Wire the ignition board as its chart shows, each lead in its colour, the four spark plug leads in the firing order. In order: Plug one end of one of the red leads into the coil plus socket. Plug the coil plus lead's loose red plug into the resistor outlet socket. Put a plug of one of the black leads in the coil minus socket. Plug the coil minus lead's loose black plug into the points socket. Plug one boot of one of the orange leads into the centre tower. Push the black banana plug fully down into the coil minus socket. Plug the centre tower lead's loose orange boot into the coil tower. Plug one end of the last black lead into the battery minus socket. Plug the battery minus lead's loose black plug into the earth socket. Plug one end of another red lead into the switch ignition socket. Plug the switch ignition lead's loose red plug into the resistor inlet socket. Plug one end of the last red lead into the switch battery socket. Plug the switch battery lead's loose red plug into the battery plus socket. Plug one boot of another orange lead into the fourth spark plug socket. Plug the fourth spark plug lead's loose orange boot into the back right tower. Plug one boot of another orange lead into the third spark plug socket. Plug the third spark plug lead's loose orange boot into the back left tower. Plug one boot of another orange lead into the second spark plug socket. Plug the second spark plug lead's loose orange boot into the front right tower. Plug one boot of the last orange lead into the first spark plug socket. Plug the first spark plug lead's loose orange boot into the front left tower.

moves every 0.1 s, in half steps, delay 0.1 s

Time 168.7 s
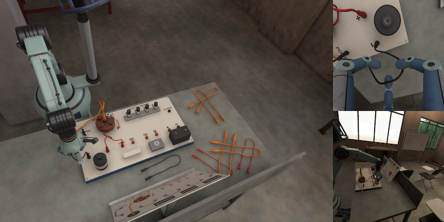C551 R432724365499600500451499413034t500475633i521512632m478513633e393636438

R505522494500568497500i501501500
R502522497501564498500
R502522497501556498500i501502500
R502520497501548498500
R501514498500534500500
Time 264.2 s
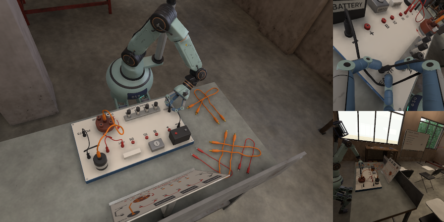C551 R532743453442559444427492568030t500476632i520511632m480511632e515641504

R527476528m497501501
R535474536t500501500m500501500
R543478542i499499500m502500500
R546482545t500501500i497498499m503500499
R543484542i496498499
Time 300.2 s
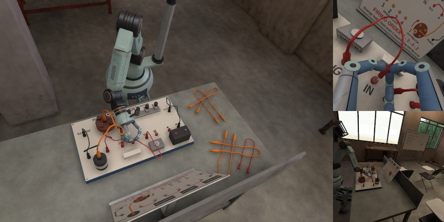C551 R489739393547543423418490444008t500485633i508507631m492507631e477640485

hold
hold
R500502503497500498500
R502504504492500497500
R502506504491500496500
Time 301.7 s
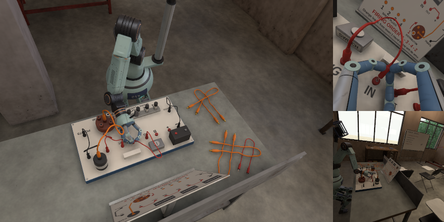C551 R489742393548536420417489445008t500486633i508507631m493507631e476643481

hold
Rt500509495
Rt500508495i493494494m505493495
R496502505t500507496i494494495m504494496
R496502509i495495495m503494496
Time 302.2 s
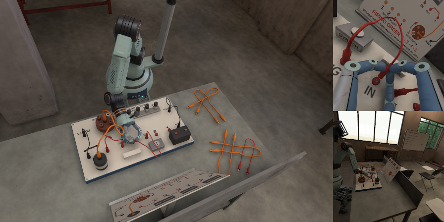C551 R489742393548536420417489445007t500486632i508507631m493508631e476643481

R494500511m502494497
R494502511t500506496
R494502511i496495496m501494497
R496502509
R496504509t500506497
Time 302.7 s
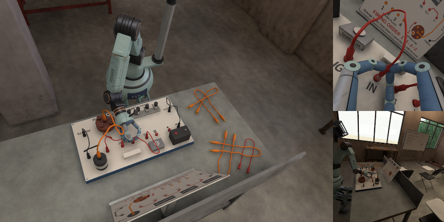C551 R488741395548535420417489445008t500485633i508507631m493508631e475643482

R496504509502500501500i497496497
R497502508514500508500
R499502504530500517500m501494497
R499500502531500518500t500506497i499496499m500495498
R497500500524500515500t500505497i500497500
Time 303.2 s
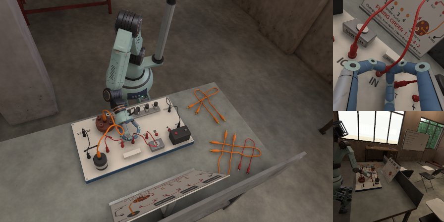C551 R488742397546547424418490444008t500485633i507507630m493508631e477639487

R497500500514500511500m499494498
Rm500494498
Rm500494498
Rt500506496
Rt500508495i498496499m502493496
R501502498t500512492i493493494m507490491
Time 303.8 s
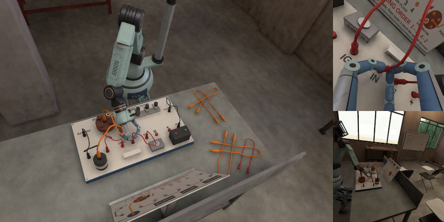C551 R487742397542559430419490443008t500485633i508507630m493508631e479637491

Rt500516488i487490489m513487485
R501504498t500517488m513486485
R500508500i488490490m512486487
R500510500m511486487
R498510499
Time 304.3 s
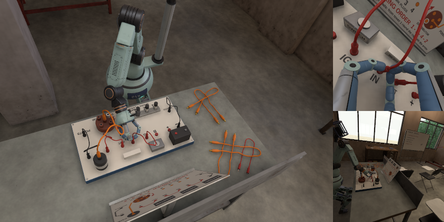C551 R487742397542558431419490443007t500485633i507506630m494508630e479637491

R500510500
R500512500
R500514500
R500516500
R500518500t500517487i488490490m509485487
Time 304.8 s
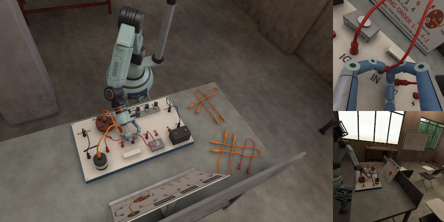C551 R487744397542558430419490443007t500485633i507506630m495508630e478638489

R498520499t500516489i486490488m512488487
hold
R499514502
hold
hold
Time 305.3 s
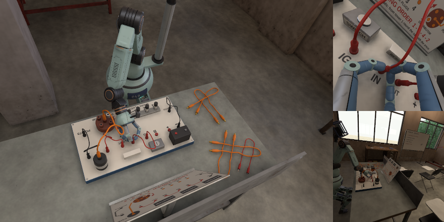C551 R487745397542558430419490443007t500485633i507507630m495508630e478639488

R499512502
R499510502t500512492i489492491m509491491
R499506502t500504497i496497497m503497497
R499504502t500499500i501500500m499500500
R499500502500500500500t500497500i502501500m497502500
R500498500t500499500i500500501m499501500
R500496500t500498500i501501500m498501500
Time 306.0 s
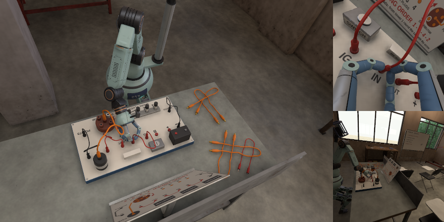C551 R487745397542559431419490443011t500483633i509508630m493509630e478638489

R499494502t500494499i506503500m493503500
R495492506t500493499i510504501m490503501
R493488512t500497500i508502502m491502502
R490480520t500499500i506502502m492501502
R488472529500498500500
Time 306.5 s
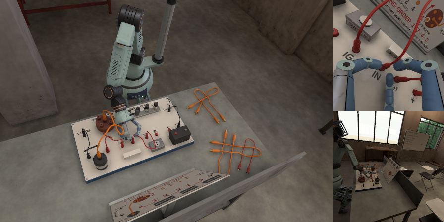C551 R486742399542559431419490443027t500477633i517511631m484512632e478637491

R497464538499490502500
R509454544496482505500t500501500
R528444546497470508500
R545440544496458509500
R562436537495446514500
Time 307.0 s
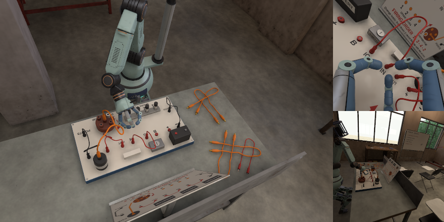C551 R490730411551559437431485430030t500477633i519512632m480512632e481632504

R575436526495440516500
R582440517494436518500
R584442511494434521500
R586448505495434524500
R589454502494436525500
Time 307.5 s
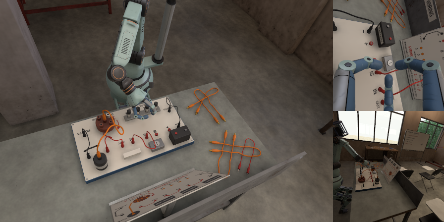C551 R511713418567567469484473405030t500478633i520512632m480512632e484630512

R591464498495438526500
R592474497496438529500
R598484493494440531500
R602490491493442532500
R608494493490446533500
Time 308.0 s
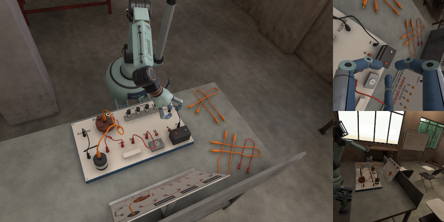C551 R536706418553585502547473416030t500478633i520512632m480512632e486633501

R613494492486448535500
R618494493481452538500
R615494494478458539500
R604494495478466533500
R587496498480474527500
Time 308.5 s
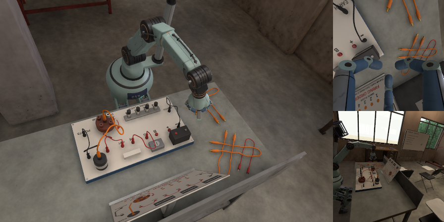C551 R566705416517598505586488450030t500478633i520512632m480512632e504645486

R562498497483482520500
R540498497489490512500
R518498499494496505500
hold
hold
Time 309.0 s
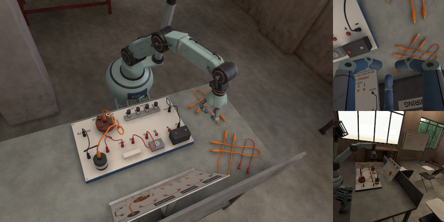C551 R578704416503600495592495462030t500478633i520512632m480512632e518654482

hold
hold
B501501500
B506506500
B512513500
B517520500
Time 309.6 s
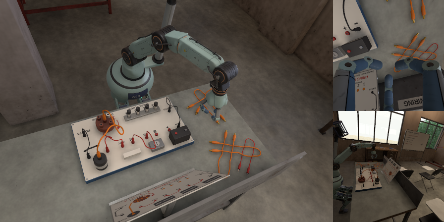C551 R579704415504600494592494462030t500478633i520512632m480512632e519654482

B522526500
B526530501
B528532501
B529533500
B528533500
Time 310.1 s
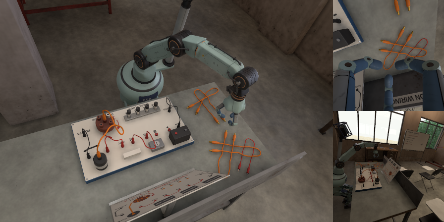C551 R600705410503600495592495462030t500478633i520512632m480512632e537654477

B526531500
B524527501
B520523501
B515517500
B510511500
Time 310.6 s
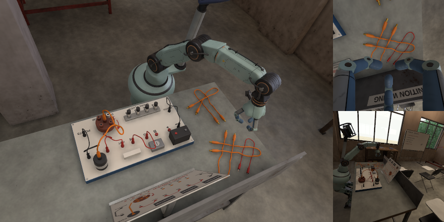C551 R620705404503600495592495462030t500478633i520512632m480512632e558654471

hold
hold
hold
hold
hold
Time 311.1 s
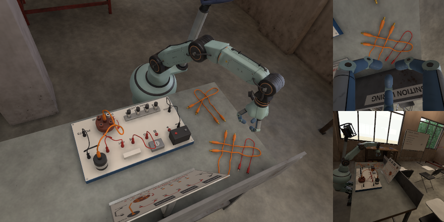C551 R621704404503600495592495462030t500478633i520512632m480512632e562654470

hold
hold
R499512492500508500500
R499526482501518498500
R500546467503534500500
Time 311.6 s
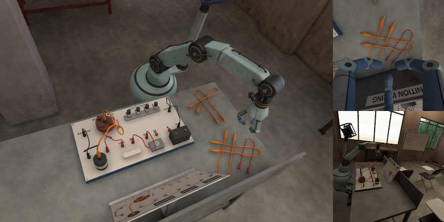C551 R621706403503600495591495458030t500478633i520512632m480512632e562655470

R499562454503546500500
R499582442502558497500
R499592434501568496500
R502596437501570496500
R506594442500570493500
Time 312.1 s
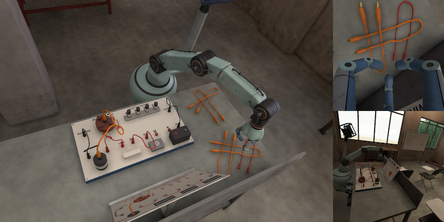C551 R621727388502600496557495418030t500478633i520512632m480512632e566667460

R508580453500562493500
R508566463499550494500
R508546476498536496500
R507528488500524497500
R505514494
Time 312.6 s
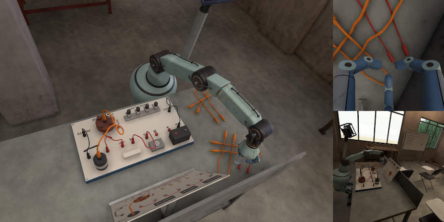C551 R623745378504600494513494401030t500478633i520512632m480512632e569683452

hold
R500500500
hold
R500502500500500500500
R499518502502500501500
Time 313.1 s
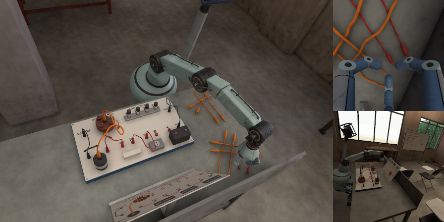C551 R624746377505600494510494401030t500478633i520512632m480512632e570684451

R498538503505500504500
R496548505506500505500
R498550503508500503500
R499538502
R500522500502500501500t500503500i497498500m503498500
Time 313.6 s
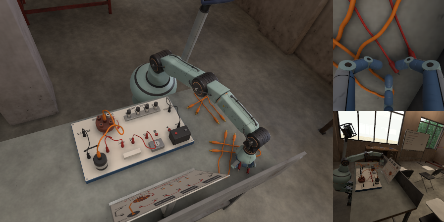C551 R623757378502600499510499401030t500478633i520512632m480512632e571690449

R500508500t500502499i498498499m502498499
R500506500t500504500i497498500m503498500
Rt500504500i496498500m504498500
R500504500
Rt500503500i496498500m504498500
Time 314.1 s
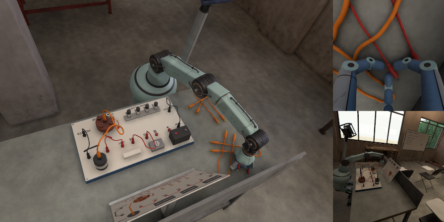C551 R623759378502600500510499401020t500483632i516509632m484509632e571692449

R500506500t500503500i499499500m504498500
Rt500503500i501500500m499500500
Rt500503501
Rt500503501
Rt500503501m499501501
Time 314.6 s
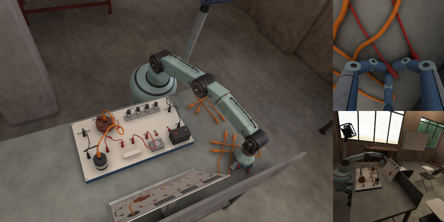C551 R623759378502600499510499401015t500487632i515509632m486508632e571692449

Rt500499500i497499499m502499499
Rt500500499i494497497m505497498
Rt500501498i493496496m506497496
Rm505498498
Rt500502499
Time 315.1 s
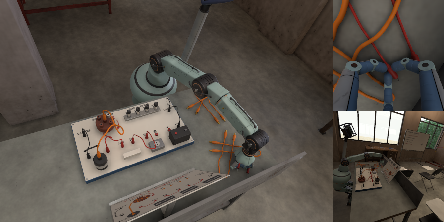C551 R623760378502600499510499401011t500489631i514508631m488506630e571692449

hold
hold
hold
R500498500
R500490500m504500499
R500484500
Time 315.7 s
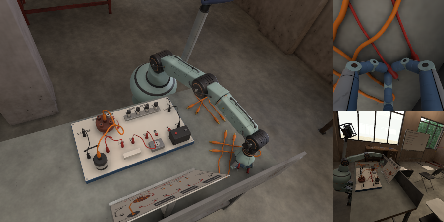C551 R623759378502600500510499401011t500489631i514508631m488506631e571692449

R500482500
R500480500
R500476500
R500476500
R500476500i494496497
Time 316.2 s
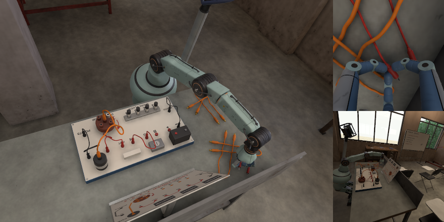C551 R623754378502600499510499401011t500489631i514508631m488506631e571691449

R500480500m504501498
R500488500
R500492500
Rm503500499
hold
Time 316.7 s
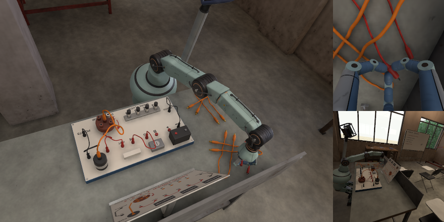C551 R623750378502600499510499401011t500489631i514507632m489506630e571692449

hold
R498490499497500500500t500504498i491495494m506499497
R494476495493498502500t500505497i490495493m507498496
R490458490486498505500
R486444485482496507500i489494492
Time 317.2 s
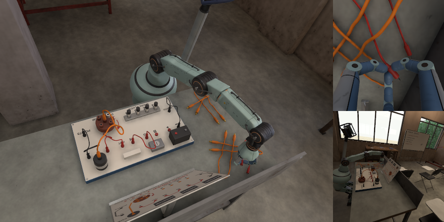C551 R622746377500600496511496401009t500490631i514507632m490506630e571689449

R483428482480494507500
R480416480474494508500
R479406482471494508500
R478402483471494508500
R479398484471492508500
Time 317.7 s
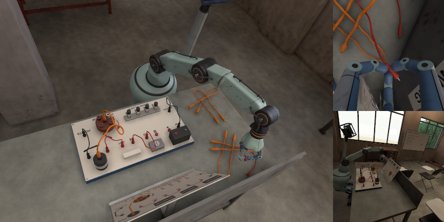C551 R617724372494596473517474405009t500490630i514507631m490505630e568674456

R481392488470492507500
R480390490470492507500
R482390491470492507500
R486388495470492507500
R489392502470490507500
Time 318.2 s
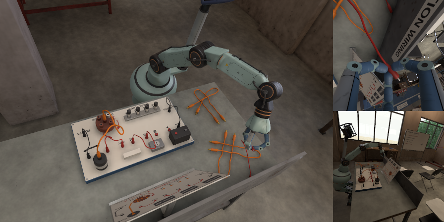C551 R611694368492584446527450418009t500490630i514507631m490505630e562659466

R491390506468490506500
R493388510469490504500
R496388512471488506500
R499388514471488506500
R499390514469490504500
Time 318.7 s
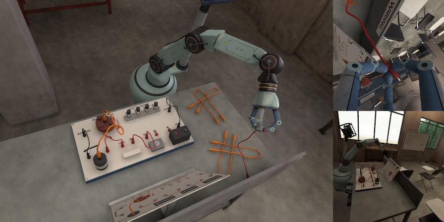C551 R609663369495565424538431438009t500490630i514507631m490505630e556647477

R499392514469490504500
R499406512473492502500
R498422509476494502500
R500446507483494502500i489494492m506500497
R499464504489496502500
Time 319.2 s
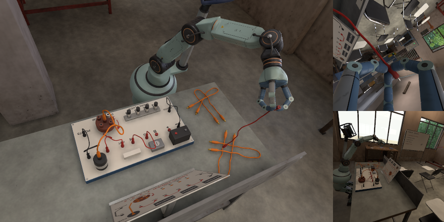C551 R609637372500544410544419460009t500490630i514507631m490505630e552641484

R499482502
hold
hold
hold
Rt500503498i488493491
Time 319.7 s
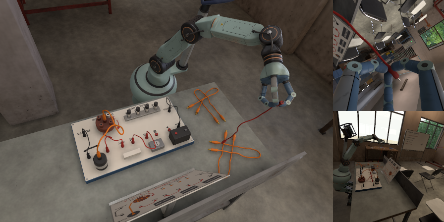C551 R609633372500541409545418464009t500490630i514507631m490505630e551640485

hold
hold
hold
hold
hold
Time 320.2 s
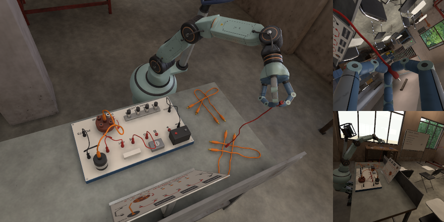C551 R609633372500541409545418464009t500490630i514507631m490505630e551640485

hold
hold
hold
hold
hold
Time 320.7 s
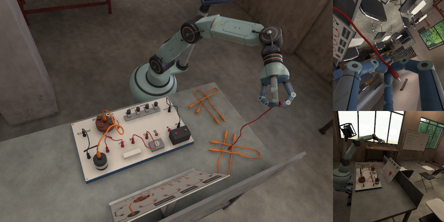C551 R609633372500541409545418464009t500490630i514507631m490505630e551640485

hold
Rm506501497
hold
hold
hold
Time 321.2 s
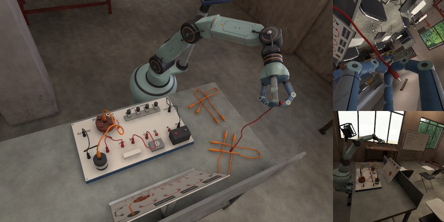C551 R609633372500541409545418464009t500490630i514507631m490506630e551640485

hold
hold
hold
hold
hold
